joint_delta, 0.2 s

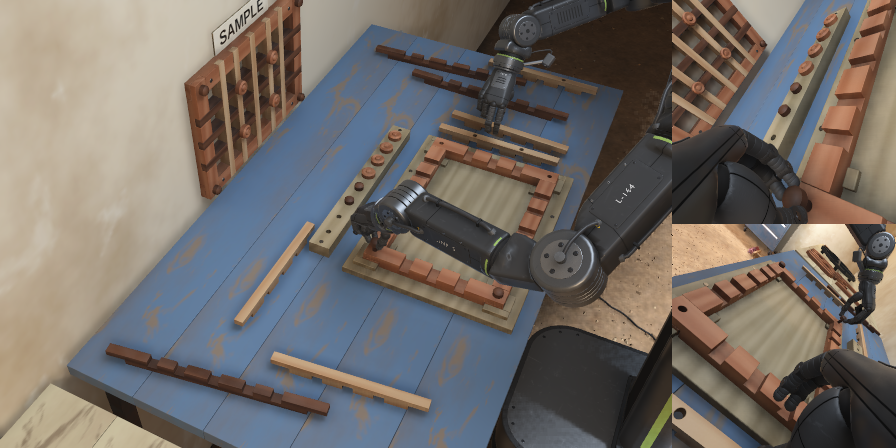R joints 42 49 -67 101 86 -54 -52, 427 -130 86, 0 0 -100, 2 100 0, 39, tips 12 14 105, 20 65 105, 5 65 105, -8 34 56, -18 33 50. L joints 24 51 -38 87 67 -46 -20, 528 299 66, 0 0 -100, -83 56 0, 13, tips 13 -26 104, 20 -52 105, 5 -51 105, -8 -36 47, -18 -35 43. Torso joints 841. Base. Camera 173 1231 1102, 30 -64 -71, -90 -44 1

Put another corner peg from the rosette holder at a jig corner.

R500499500499500500500501t500500500i500500500m500500500r500500500l500500500 L499493498488500506492487t501489497i499506498m500505498r500500500l501501501 B500500500
